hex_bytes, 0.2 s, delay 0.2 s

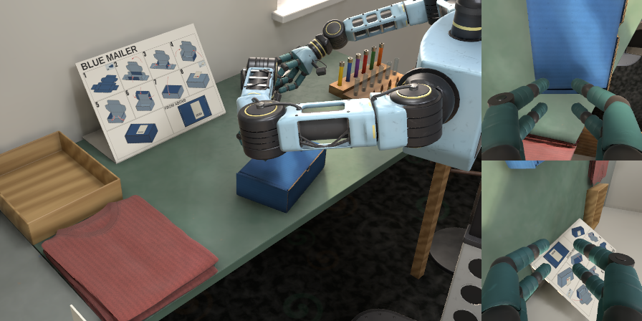R 108 836 1583, -78 52 -34, -41 -84 -36, 29, tips 19 -23 131, 19 22 131, -19 22 131, -19 -23 131. L 53 862 1263, 1 100 0, 86 -1 -51, 26, tips 18 19 131, 19 -23 131, -19 -27 131, -19 21 131. Base. Camera 1807, 0 58 82, 100 0 0

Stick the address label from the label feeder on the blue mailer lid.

6A17707497595E38E8BE7800800800800800800800800800800800800800800800800800800E4F8007D98008008238008008248008007E3800800800800
